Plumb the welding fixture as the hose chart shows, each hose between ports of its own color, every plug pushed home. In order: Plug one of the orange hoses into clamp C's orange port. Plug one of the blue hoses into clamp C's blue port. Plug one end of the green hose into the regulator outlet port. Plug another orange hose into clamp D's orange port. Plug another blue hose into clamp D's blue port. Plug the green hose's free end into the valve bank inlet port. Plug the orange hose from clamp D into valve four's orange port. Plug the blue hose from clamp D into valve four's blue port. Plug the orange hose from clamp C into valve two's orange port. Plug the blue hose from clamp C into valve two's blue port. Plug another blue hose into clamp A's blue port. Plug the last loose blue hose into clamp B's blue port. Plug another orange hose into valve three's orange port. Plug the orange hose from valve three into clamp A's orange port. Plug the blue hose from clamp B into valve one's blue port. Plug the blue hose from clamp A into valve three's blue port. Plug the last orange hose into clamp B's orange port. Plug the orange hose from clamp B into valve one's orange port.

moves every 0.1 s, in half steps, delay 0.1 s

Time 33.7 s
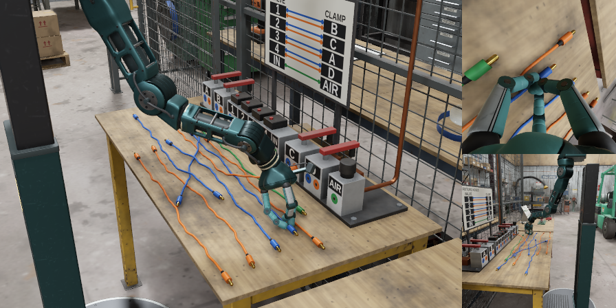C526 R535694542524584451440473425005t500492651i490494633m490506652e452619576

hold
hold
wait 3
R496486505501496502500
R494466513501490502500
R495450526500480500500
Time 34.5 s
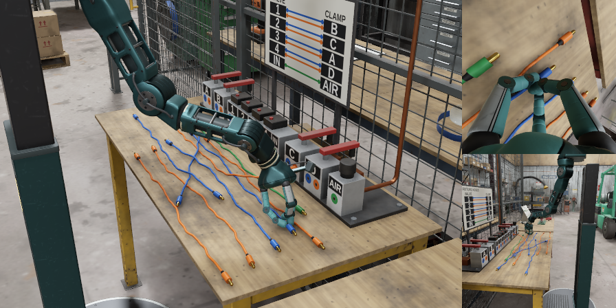C526 R535692543524584452442473423005t500492652i490494633m490506651e451620577

R491446537500470500500
R490446543500464500500
R489450545500462500500
R489458545500462500500
R491464545500462500500
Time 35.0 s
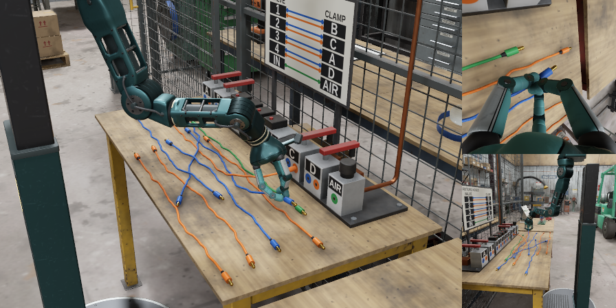C526 R533678553538584461467473410005t500492652i490494633m490506651e443623580

R490472547500462500500
R490480547499462502500
R490486547499462502500
R490490547500462500500
R490496547502462501500
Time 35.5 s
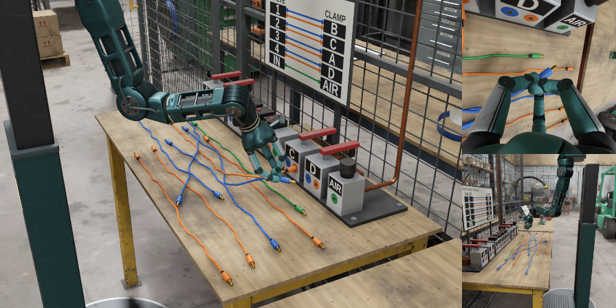C526 R531672567549584476501472404005t500492652i490494633m490506651e439624581

R490498547502464501500
R490498547500464500500
R490500547500462500500
R492502548500462500500
R492504548500462500500
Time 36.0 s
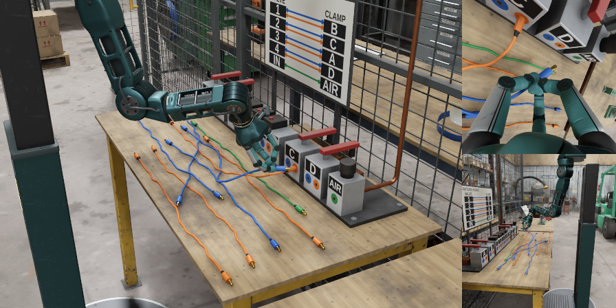C526 R528672580555584495534472410005t500492652i490494633m490506651e439625583

R492508548499462502500
R492510548501462502500
R492516548502462501500
R495520546500462500500
R496526543500466500500
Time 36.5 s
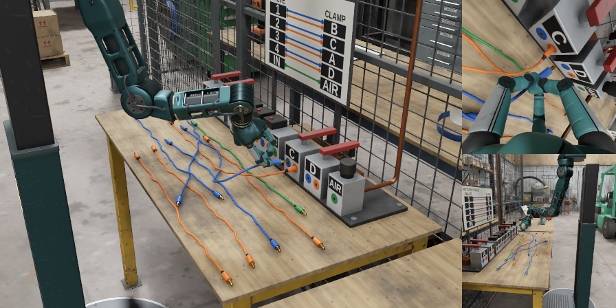C526 R526675594553584515564473428005t500492652i490494633m490506651e441624584

R499530539500470500500
R501530532500476500500
R505526526500482500500
R506520516500488500500
R508512509
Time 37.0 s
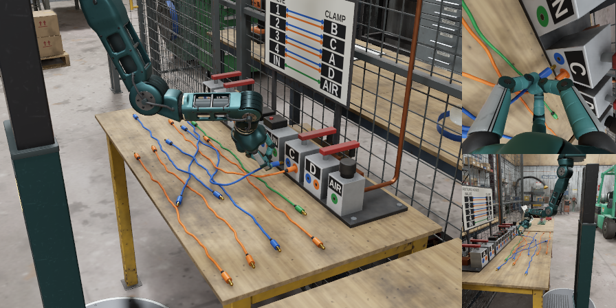C526 R526682603548584526579472445005t500492652i490494633m490506651e447622585

hold
hold
hold
hold
hold
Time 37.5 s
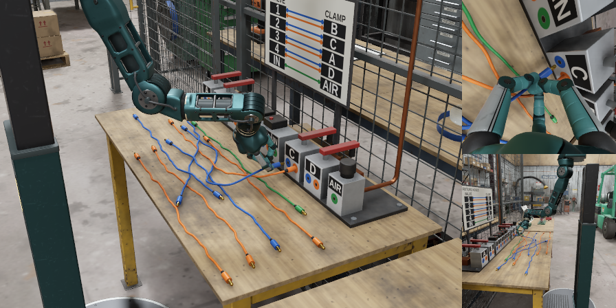C526 R527683604548584527579472446005t500492652i490494633m490506651e448622585

hold
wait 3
R505500504499500502500
R513502506501498502500
R517502507
R515500506
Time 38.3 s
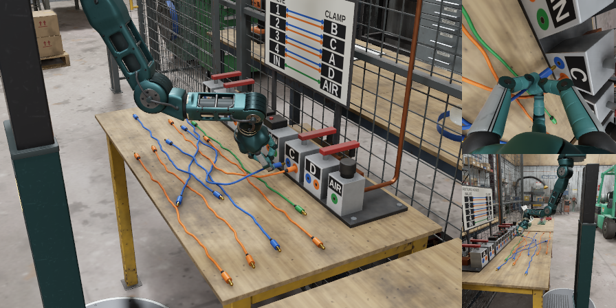C526 R528684604547584527580473446005t500492651i490494633m489506651e450621585

R513498506
R515498506
R514500508
R518498509
R524494511
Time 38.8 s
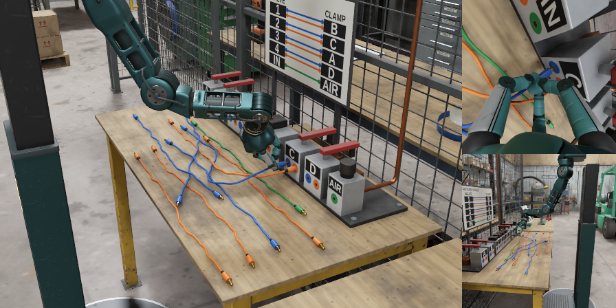C526 R531684606546584527580474446005t500492651i490494633m489506652e454619585

R530494513
R532494513
R535492514
R533492514
R526494512
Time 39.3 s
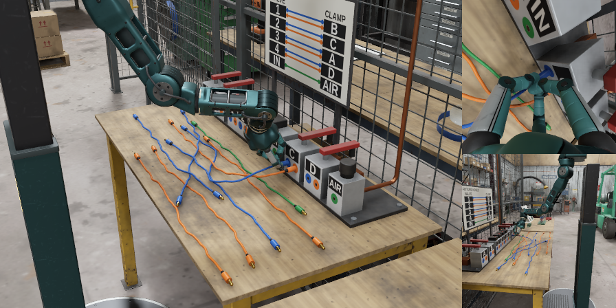C526 R534683607545585527580475446005t500492651i490494633m489506651e459616586

R519494508
R510496503
R500498500
R493500496
R493500496
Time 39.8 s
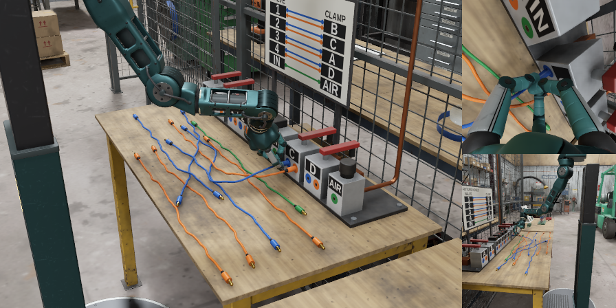C526 R534683607546585527580474446004t500493651i490494633m489506651e457617586

hold
R494500498
hold
hold
hold
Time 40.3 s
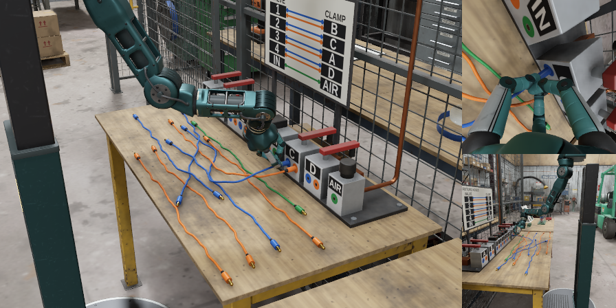C526 R534683607547584528580473446002t500494650i490494633m491505650e456618586

Rt500488501m495503500
Rt500484501m492505499
Rt500485499m491505499
Rt500493501m493504501
Rt500503501m500500502
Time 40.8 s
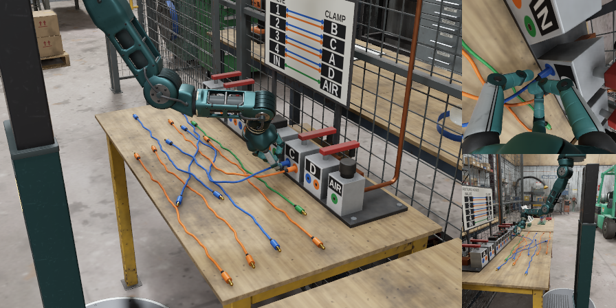C526 R533683607546584528580473446017t500480650i490494633m484509649e456618586

Rt500506502m504498502
Rm505497502
hold
hold
Rt500501500
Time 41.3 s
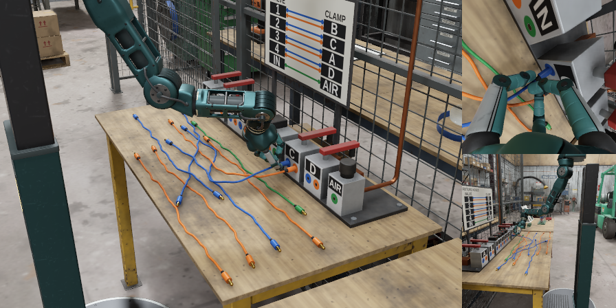C526 R533683607546584528580473446011t500485652i490494633m487507652e456618585

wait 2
R488486492500504500500
R473474484500510500500
R460472474499518502500
R454476466501528502500
R450480463502534501500
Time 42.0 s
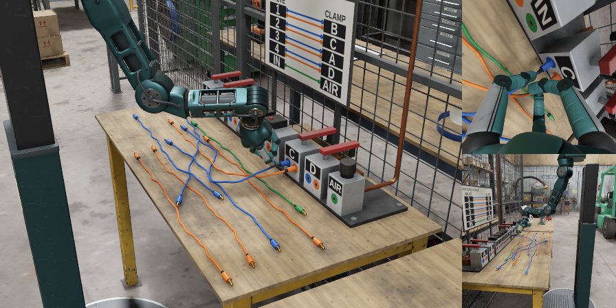C526 R528679603548584524576474440010t500486652i490494633m488507652e449622585

R450484463502536501500
R452490463502536501500
R455494462499536502500
R455496462499536502500
R453498461502536501500
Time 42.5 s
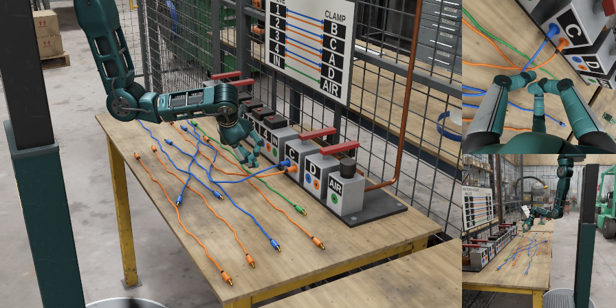C526 R515675593552585508553476419010t500486652i490494633m488507652e430627586

R453500461502536501500
R457498462502536501500
R461498468500532500500
R468498474500526500500
R476498481500518500500
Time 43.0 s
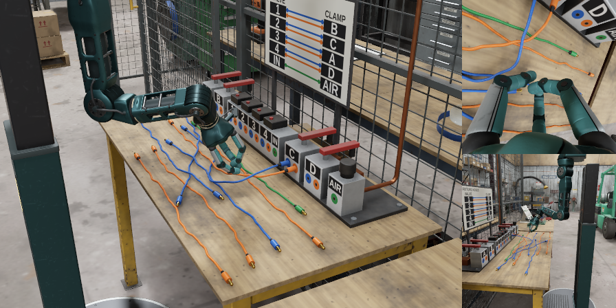C526 R503674582552585493524477406010t500486652i490494633m488507652e415628588

R483498487500512500500
R492498493500506500500
hold
hold
B501500500
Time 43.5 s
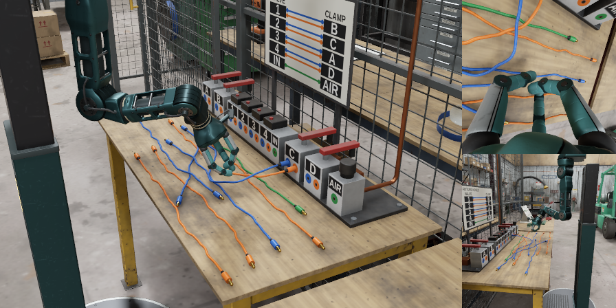C526 R500674579551585488514478404010t500486652i490494633m488507652e411628590

B509500500
B524500500
B539500502
B549500504
R511506505 B551501504
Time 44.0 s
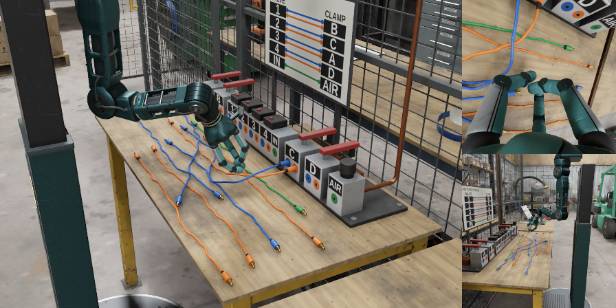C526 R509673583551585488514478403010t500486652i490494633m488507652e419628594

B546501503
B535500501
B519500499
hold
hold
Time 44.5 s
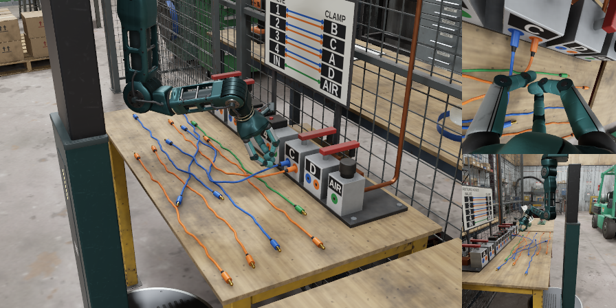C526 R528674592550586488515477404010t500486652i490494633m488507652e438628603

hold
hold
hold
hold
hold
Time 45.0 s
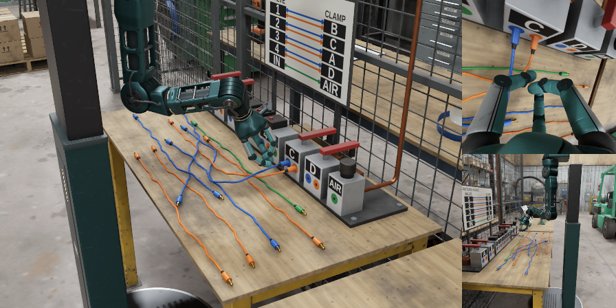C526 R527674592551585488514477404010t500486652i490494633m488507652e438628603

hold
R502500494500508500500
R509504490502516501500
R515504486502522501500
R516502480504528501500
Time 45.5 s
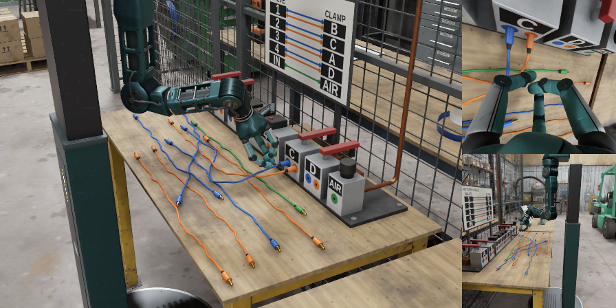C526 R528674590549586484507478403010t500486652i490494633m488507652e438628602

R517500478504534499500
R518498474502538499500
R518496474502538499500
R520498475502538499500
R519504476504538499500
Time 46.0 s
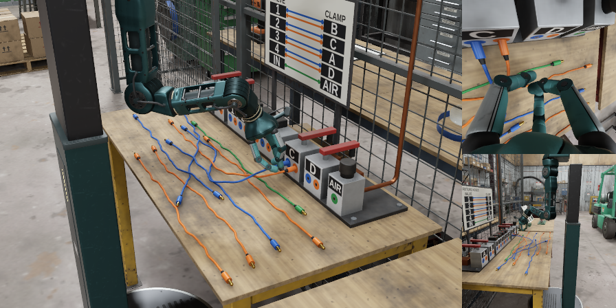C526 R533674583542586472475481405010t500486652i490494633m488507652e441628601

R519510476504536499500
R520518475503536497500
R520526475503536497500
R517530478503534497500
R514532479501530498500
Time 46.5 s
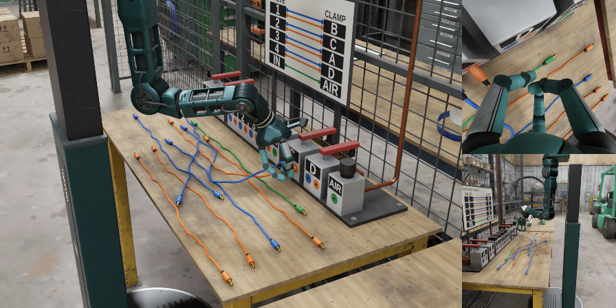C526 R538679576532587462443485419010t500486652i490494633m488507652e445628600

R513530483501524498500
R510526486501518498500
R507518492501510498500
R504512495501504498500
R501506498
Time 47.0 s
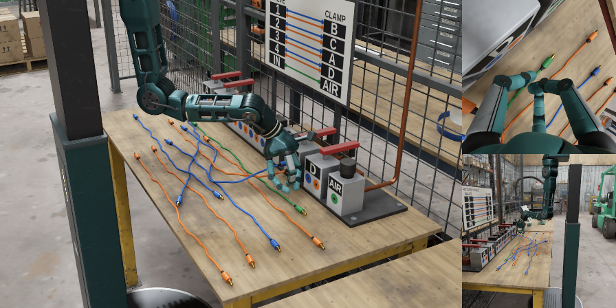C526 R540686572526587458430487430010t500486652i490494633m488507652e449628599

hold
hold
R500500500
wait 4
R502502492498496499500
R504506487496492499500
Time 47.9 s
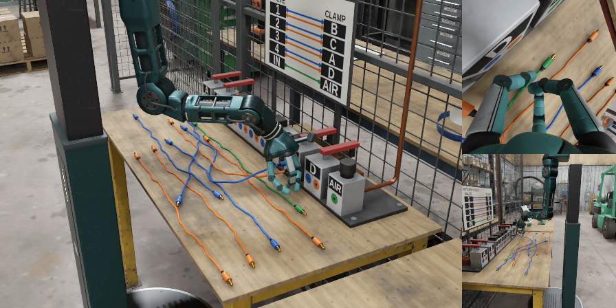C526 R540686572526587458430487430010t500486652i490494633m488507652e449628599

R506512481494488498500
R507518477494484498500
R505528476494484498500
R506534481494488498500
R503530490496494499500
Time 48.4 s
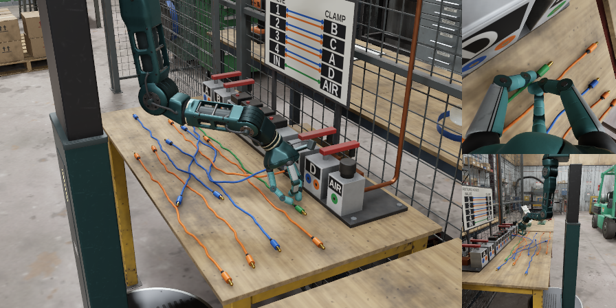C526 R542692566533584457439484422010t500486652i490494633m488507652e451628598

R501520496
hold
Rm497502502
Rt500500501m496503503
Rm494503504
Rt500510498m507496498
Rt500528483m519489487
